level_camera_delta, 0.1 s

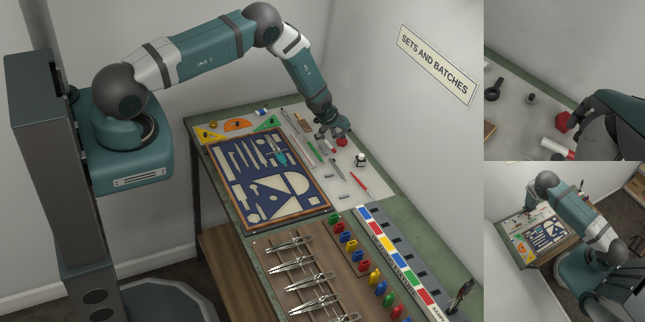R 313 1038 1175, -15 98 14, 95 11 28, 25, tips 16 19 106, 16 75 108, 6 43 74. Base. Camera 1893, 2 70 72, 100 -3 0

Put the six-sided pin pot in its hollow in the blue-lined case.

R531501510500502501501t500500500i500499500m500500500 B500500500
